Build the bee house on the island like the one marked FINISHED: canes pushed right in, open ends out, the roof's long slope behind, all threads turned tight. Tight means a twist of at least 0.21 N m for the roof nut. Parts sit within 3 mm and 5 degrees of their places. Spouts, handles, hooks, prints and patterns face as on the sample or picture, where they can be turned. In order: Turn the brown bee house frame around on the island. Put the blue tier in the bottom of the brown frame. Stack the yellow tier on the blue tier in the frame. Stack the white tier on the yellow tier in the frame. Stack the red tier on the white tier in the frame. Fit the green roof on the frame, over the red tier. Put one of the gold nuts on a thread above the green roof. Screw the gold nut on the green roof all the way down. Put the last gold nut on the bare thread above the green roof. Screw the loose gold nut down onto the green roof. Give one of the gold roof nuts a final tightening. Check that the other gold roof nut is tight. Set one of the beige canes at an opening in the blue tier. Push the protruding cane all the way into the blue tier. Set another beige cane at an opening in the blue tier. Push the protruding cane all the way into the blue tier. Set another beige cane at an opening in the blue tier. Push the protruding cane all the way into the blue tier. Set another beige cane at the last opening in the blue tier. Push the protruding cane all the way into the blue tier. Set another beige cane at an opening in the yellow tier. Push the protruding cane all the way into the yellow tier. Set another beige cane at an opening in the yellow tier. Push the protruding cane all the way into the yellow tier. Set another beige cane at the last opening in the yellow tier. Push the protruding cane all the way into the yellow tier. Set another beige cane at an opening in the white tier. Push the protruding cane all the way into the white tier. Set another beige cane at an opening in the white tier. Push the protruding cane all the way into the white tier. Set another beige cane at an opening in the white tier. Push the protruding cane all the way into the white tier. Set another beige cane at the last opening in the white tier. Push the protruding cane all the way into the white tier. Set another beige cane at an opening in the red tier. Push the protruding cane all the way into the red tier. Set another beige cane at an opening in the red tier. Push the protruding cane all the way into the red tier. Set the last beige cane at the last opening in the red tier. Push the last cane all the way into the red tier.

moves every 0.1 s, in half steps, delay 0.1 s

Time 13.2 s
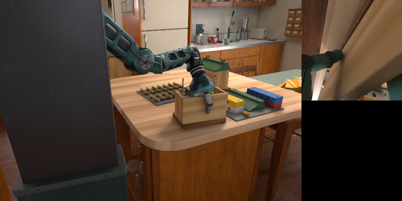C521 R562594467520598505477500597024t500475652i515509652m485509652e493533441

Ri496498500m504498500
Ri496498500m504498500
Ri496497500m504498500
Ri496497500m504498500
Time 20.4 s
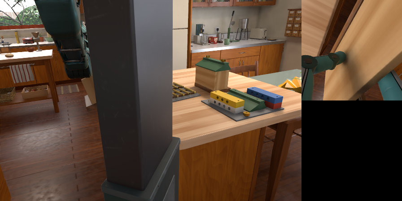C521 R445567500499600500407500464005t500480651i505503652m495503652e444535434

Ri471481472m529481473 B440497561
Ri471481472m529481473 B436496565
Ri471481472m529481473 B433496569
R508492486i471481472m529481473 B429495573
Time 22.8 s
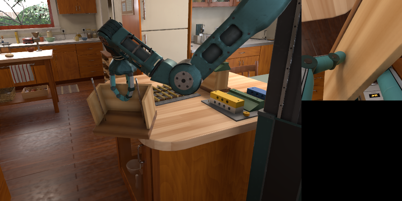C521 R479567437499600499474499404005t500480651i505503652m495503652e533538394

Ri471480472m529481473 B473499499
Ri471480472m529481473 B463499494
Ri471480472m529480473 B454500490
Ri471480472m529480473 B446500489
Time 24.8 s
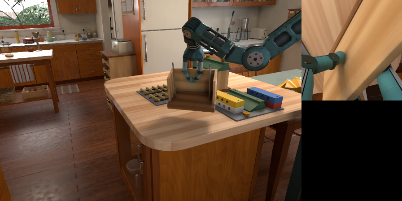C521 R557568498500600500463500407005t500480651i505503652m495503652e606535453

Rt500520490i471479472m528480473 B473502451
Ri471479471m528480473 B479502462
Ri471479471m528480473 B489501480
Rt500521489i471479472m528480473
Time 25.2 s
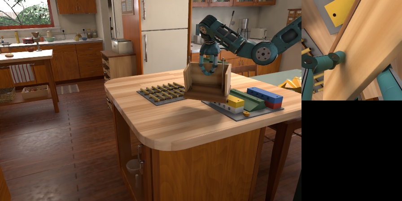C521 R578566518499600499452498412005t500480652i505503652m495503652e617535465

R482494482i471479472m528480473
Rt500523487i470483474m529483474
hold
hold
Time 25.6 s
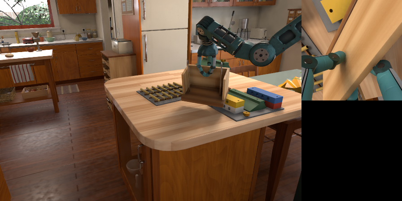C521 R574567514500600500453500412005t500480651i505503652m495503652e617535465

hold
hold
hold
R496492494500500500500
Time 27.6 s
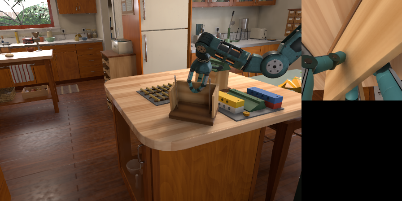C521 R556582493481598508458499409004t500481651i505503652m495503652e619543449

R506524500
R508518508
R508518508
R506518506
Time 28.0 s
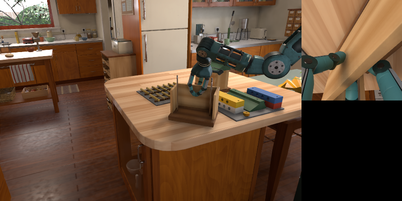C521 R557587496480598508458499409004t500481651i505503652m495503652e620544449

R506518506
R508518506
R510522510
R510524512
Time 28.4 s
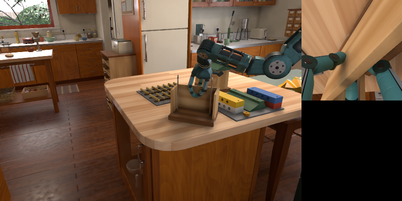C521 R557588496479597508459499409004t500481650i505503652m495503651e621544450

Rt500521489
R510522512
hold
Rt500520489i471484475m528484476
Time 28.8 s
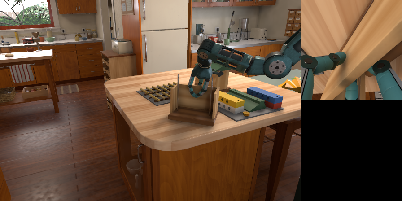C521 R558588497479597508459498409004t500481650i505503652m495503651e621544450

R508530506502500496500t500510495i485491490m515492490
Rt500500499i499500500m501500500
Rt500499500i501500500m499500500
Rt500499500i501501500m499501500
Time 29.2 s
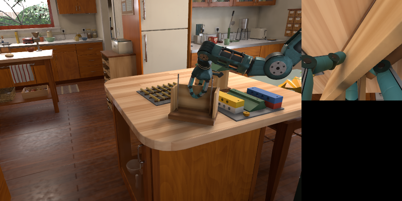C521 R558590497479597509459500409008t500480650i507504653m493504653e622545450

R508510506t500498500i501500499m499500499
Rt500497500i501501499m498501499
Rt500489501i512507499m487507499
Rt500487502i520512499m480511500
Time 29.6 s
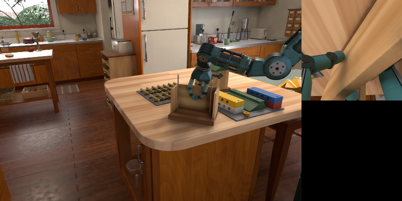C521 R558591497480597509459500409016t500476651i510506652m489506652e622545450

Rt500491501i521512498m479512499
Rt500497501i516509499m487508500
Rt500502501i504502501m498501501
Rt500503500i497498501m503498501
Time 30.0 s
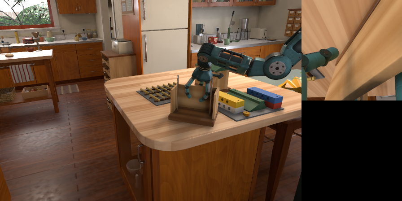C521 R559591498480598509458500409051t500467652i530517651m471517652e622545450

Rt500504500i495497501
Rt500503500i496498501m503498500
hold
hold
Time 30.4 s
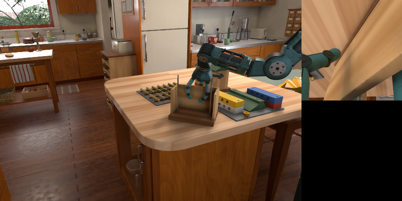C521 R559591498480598509459500409042t500471652i525515652m475514652e622545450

hold
R500498500
R500496500
R500492500
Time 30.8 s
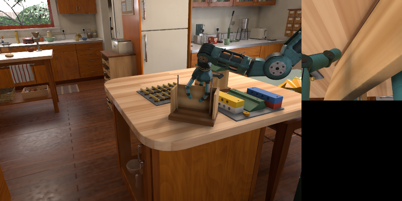C521 R559591498480598509459500409041t500472653i525514653m475514652e622545450

R500488500
R500486500
R500490500
R500494500
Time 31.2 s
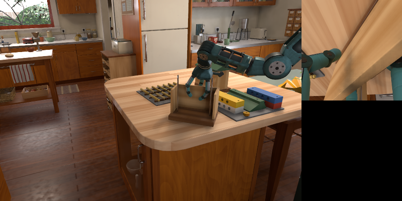C521 R559589498480598509459500409041t500472653i525514653m475514652e622545450

R500496500
R500494500
R500486500
R500480500
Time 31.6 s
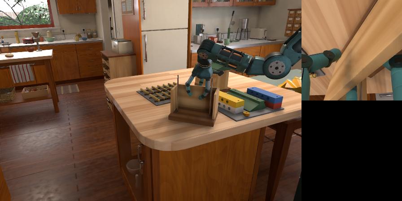C521 R559587498480598509458500409041t500472653i525514653m475514652e621544450

R500474500
R500472500
R500470500
R500470500
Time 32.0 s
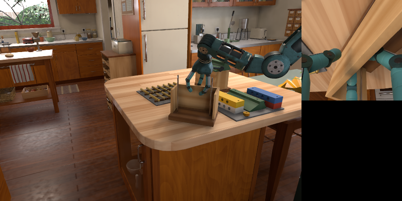C521 R559581498480598509459500409041t500472653i525514653m475514652e620543451

R500472500
R502472500
R502472500
R500472500
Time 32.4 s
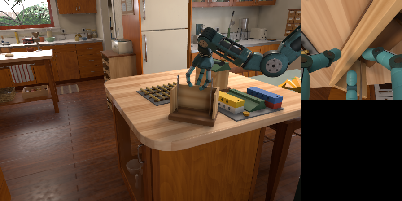C521 R559575498480598509458500409041t500472653i525514653m475514652e619542451

R500474500
R500476500
R502474500
R506468502
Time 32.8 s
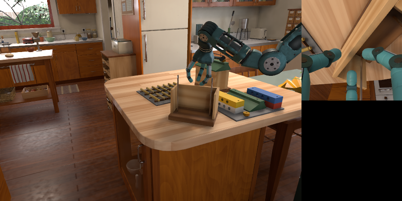C521 R559569498480598509459500409041t500472653i525514653m475514652e617541452

R520462508500502498500
R538458518502502498500
R568464531504504498500
R596474541504504496500
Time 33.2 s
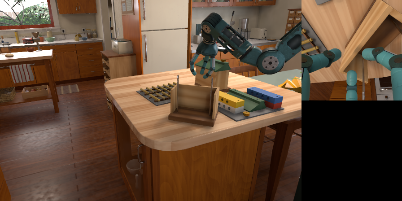C521 R567561502481598511457502410041t500472653i525514653m475514652e619541454

R610482547506504496500
R613484549506504496500
R615488549506506496500
R615490549506506494500
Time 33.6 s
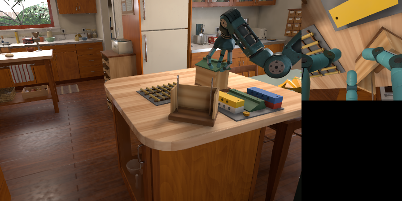C521 R592557513484598515454506411041t500472653i525514653m475514652e631547458

R613492549508506494500
R613494549508506494500
R616494547508504496500
R618494547508504496500
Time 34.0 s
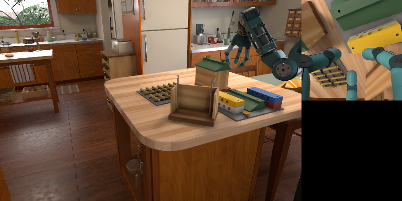C521 R617556523488597521451513414041t500472653i525514653m475514652e643551461

R618492547508506494500
R616492545508506494500
R616492545508506496500
R616492545510506496500
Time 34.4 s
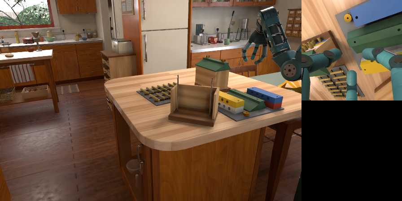C521 R643554534492596527448519417041t500472653i525514653m475514652e654552463

R616492545510506494500
R616492545510506494500
R612492543510506496500
R602492539508504496500
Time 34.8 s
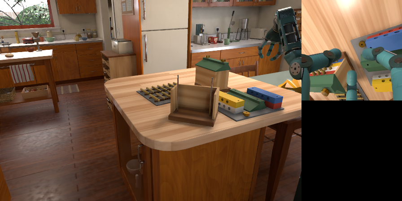C521 R668552544496594534445526420041t500472653i525514653m475514652e664552466

R576494527506504496500
R546496516
R520498508504502498500
hold
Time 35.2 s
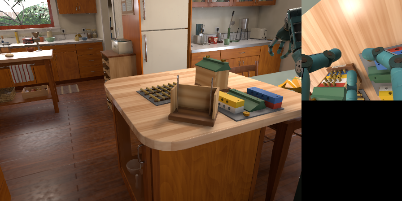C521 R680551548498593537444529422041t500472653i525514653m475514652e668551468

R500500498
R500500498500500500500
R500500500
B500500499
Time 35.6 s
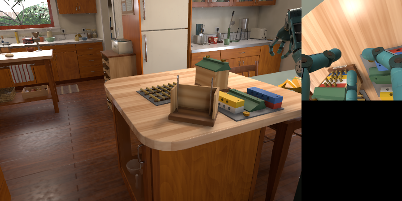C521 R680551548498593537444530422041t500472653i525514653m475514652e668551468

B503500489
B507500472
R500500498 B511500454
B514499445
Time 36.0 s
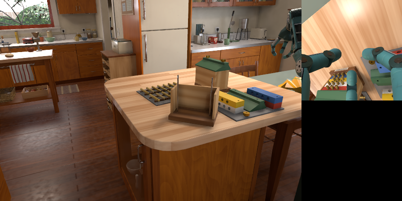C521 R686551547501593537439530427041t500472653i525514653m475514652e668551468

B514499446
B511500457
B507500475
B506500496
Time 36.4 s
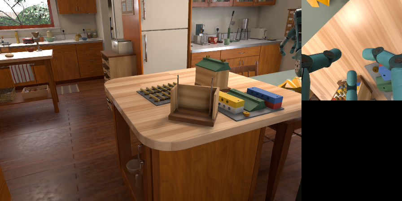C521 R695551545506593537430530435041t500472653i525514653m475514652e668551468

R502500502 B514500518
B526501536
R488498498 B534501544
B532501539
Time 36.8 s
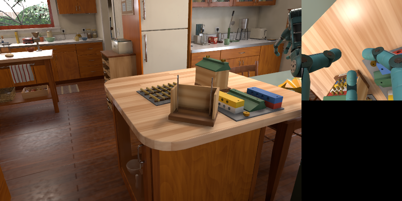C521 R678551545502593537435529429041t500472653i525514653m475514652e655551466

B520500525
B502500511
R524502504 B482500510
B466500520
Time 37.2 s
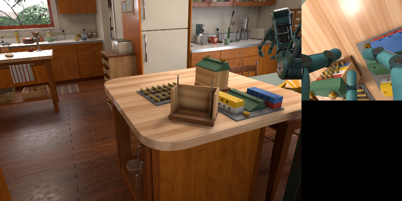C521 R665551543502593537440531426041t500472653i525514653m475514652e651551464

B458499529
B459499529
B470499520
B487500509
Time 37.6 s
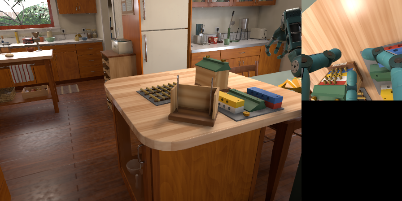C521 R677552550497593537445529422041t500472653i525514653m475514652e665551469

hold
hold
hold
hold
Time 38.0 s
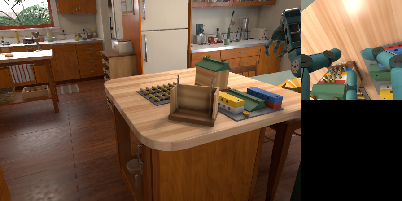C521 R674551549498593537446530422041t500472653i525514653m475514652e665551469

hold
hold
hold
hold
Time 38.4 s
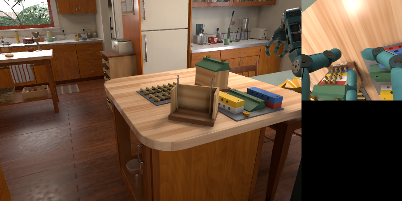C521 R675551550497593537445530422041t500472653i525514653m475514652e665551469

R490510488496496498500t500497500i502501500m498501500
R484526476490490496500t500492500i507504500m493504500
R470548458482480494500t500486500i512507500m488507500
R457568440476472490500t500483500i515509500m485509500
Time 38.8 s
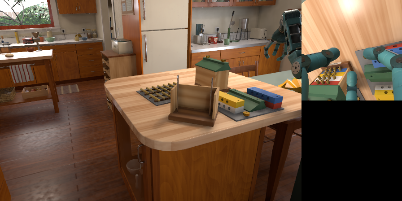C521 R671557544498595530453525416054t500464653i530517653m470517652e664553465

R449578427472468490500t500482500i516509500m483510500
R445582423472466492500t500482500i517510500m483510500
R449584429472468494500t500484500i515509500m485509500
R459584440474472496500
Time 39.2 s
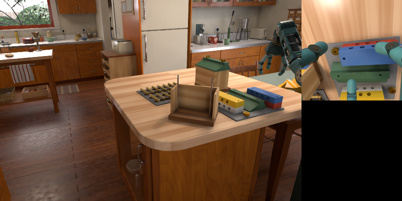C521 R660575528500600509476509403098t500442653i549528653m451528653e661557452

R472576460482480500500
R486566478490490500500
R494546490496496500500
R498526496
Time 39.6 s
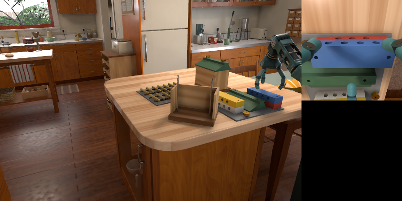C521 R656589521501600500486500401109t500437653i554531653m446531652e661559444

hold
R500502500
hold
hold
R502512502t500506500i497498500m504497500
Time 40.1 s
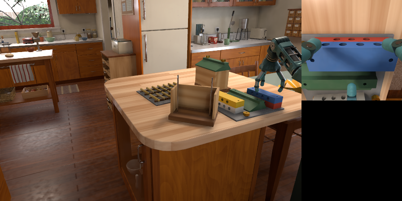C521 R656590521500600500486500401109t500437653i554531653m446531652e661559443

R504524504
R502530502500500502500
R502532500i497498500m505497500
R502524500500500500500i497498500
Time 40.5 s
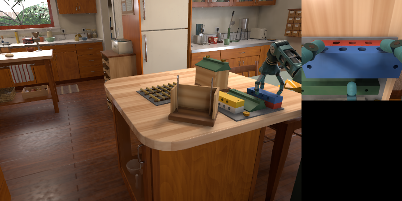C521 R657596522499600500486500401100t500443653i551530653m450529652e662559442

R500514500i497498500m504497500
Rt500502500i496498500m504497500
Rt500503500i496498500m504497500
Ri496498500m504497500
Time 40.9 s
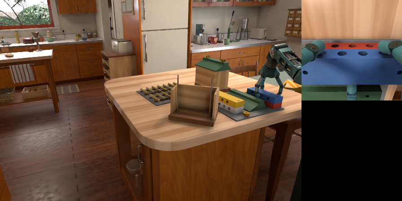C521 R657598522500600500486500401091t500445653i547527653m455526652e662559441

Rt500504500i496498500m504497500
Rt500504500i496498500m504498500
Rt500505500i496498500m504498500
Rt500505500i496498500m504498500
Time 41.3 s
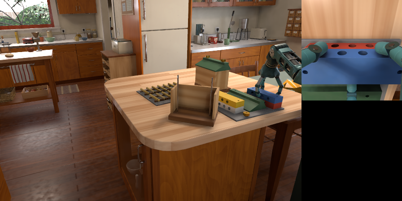C521 R657598522500600500486500401082t500449653i543525653m459524652e662559441

Rt500505500i496497500m504498500
Rt500505500i496497500m499500500
Rt500499500i495497500
Rt500499500
Ri495497500
Rt500504500i497498499m503498500
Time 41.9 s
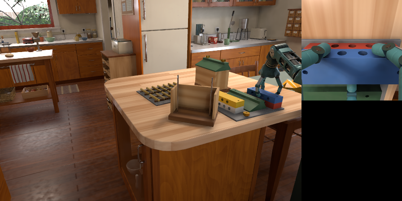C521 R657598522500600500486500401078t500452653i538522653m458524653e662559441

Rt500508499i492495498m509495499
Rt500512498i487492496m515491497
Rt500511497i486492496m516491496
R500496500t500509498m516491497
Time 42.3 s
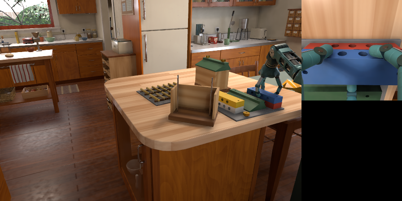C521 R657598522500600500486500401069t500459652i534520652m459524653e662559441

R500492500
R500484500
R500480500i491495498
R500478500
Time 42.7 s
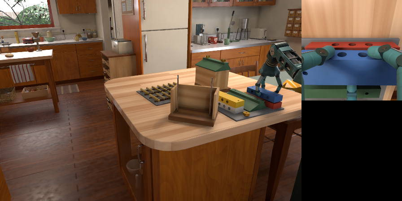C521 R657595522500600500486500401067t500461651i533519651m458524653e662559442

R500478500
R498474500
R492466498500498500500
R476452492500494500500
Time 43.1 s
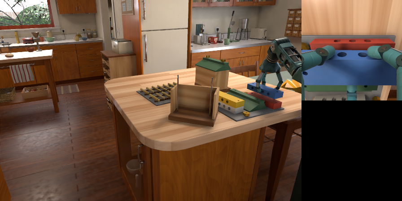C521 R656590522500600500487500401067t500461651i533519652m458524653e661559444

R456444486498490500500
R428446479498484500500
R406448473498480500500
R396450467498478500500
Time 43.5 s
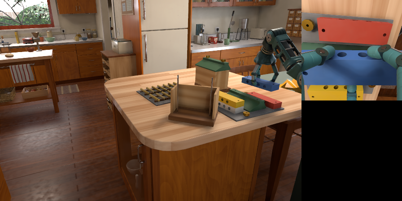C521 R642578517500600500498500400067t500461651i533519652m458524653e657558448

R394452465498478500500
R392456465498476502500
R390458465498476502500
R390460465498476502500
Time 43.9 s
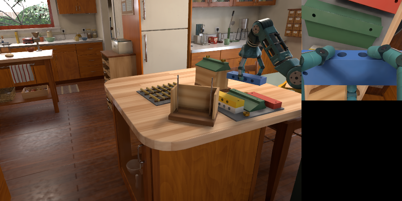C521 R618568510501600499515499401067t500461651i533519652m458524653e648555453

R390462465498476502500
R392462465498476502500
R392460463498476502500
R392460461498476502500
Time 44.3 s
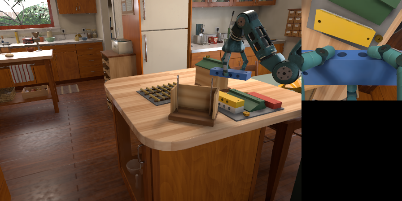C521 R594560502501600498533498406067t500461651i533519652m458524653e634550456

R392460461500478502500
R392462461500478502500
R394466461500476502500
R398474461500478502500
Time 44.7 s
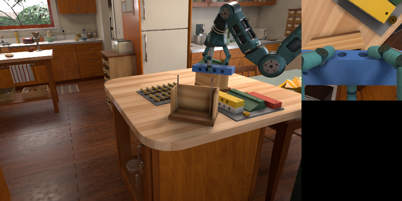C521 R571552493501600498549498413067t500461651i533519652m458524653e618542456

R408484463502480502500
R428498469502484502500
R452510477502490502500
R476514488
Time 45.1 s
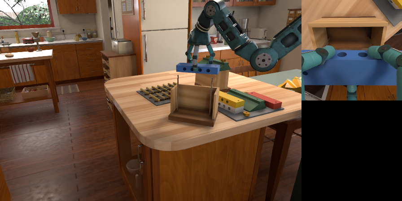C521 R555551486501600499559499419067t500461651i533519652m458524653e610538453

R492512496500498502500
hold
hold
hold
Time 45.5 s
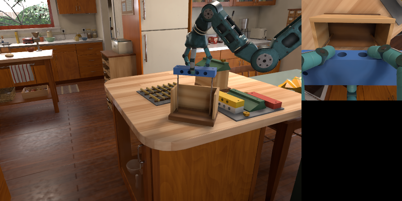C521 R553553486500600499560500420067t500461651i533519652m458524653e610538453

hold
R502508502498502502500
R504516502
R502520502
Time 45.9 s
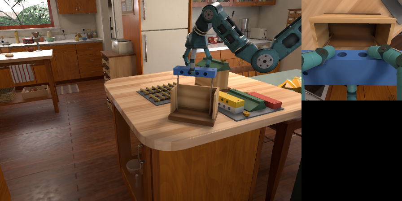C521 R554555486499600499559499419067t500461651i533519652m458524653e612539453

R500518500
R502512500
hold
hold
